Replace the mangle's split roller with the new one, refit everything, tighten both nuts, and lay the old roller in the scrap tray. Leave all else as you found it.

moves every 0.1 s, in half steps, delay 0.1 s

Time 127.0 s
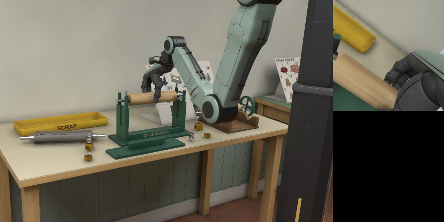C516 R489597642500600499447501584040t520527648i531585650m509585650r487552567e548582555

hold
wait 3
R503496499
hold
hold
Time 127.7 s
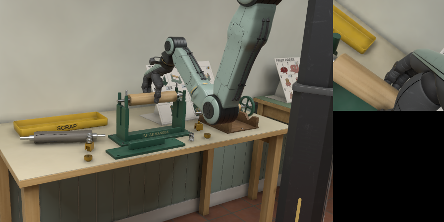C516 R490597642500600500447500585040t520527648i531585650m509585650r487552567e548582555

hold
R499500497
R499504497501500498500
R501510498
R501516498
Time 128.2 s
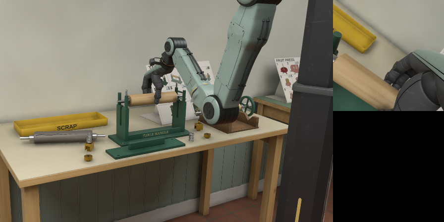C516 R490597641500600500447500585040t520527648i531585650m509585650r487552567e548583554

R501526498
R500534500502500501500
R500542500t504536488m498481493
R501546498
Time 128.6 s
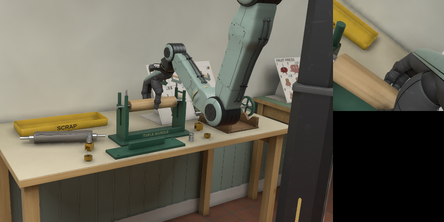C516 R490604641500600500447500585040t520527648i531585650m509585650r487552567e550584552

R501546498
R502546501
R502540501
R501530498
